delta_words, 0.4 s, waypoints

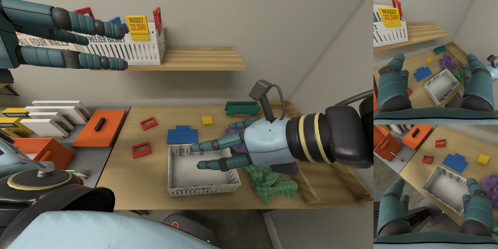R 76 236 154, -53 73 43, 77 19 61, 112, tips 19 -66 131, 19 66 131, -19 66 131, -19 -66 131. L -145 71 219, 62 39 68, 78 -22 -58, 112, tips 19 66 131, 19 -66 131, -19 -66 131, -19 66 131. Base. Head 20 49. Camera 570, 0 75 66, 100 0 0

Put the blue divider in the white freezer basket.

R left 4 down 10 away 10 tipaway 0 close 2t500505500i500495500m500495500r500505500 L right 0 tipaway 0 E499498
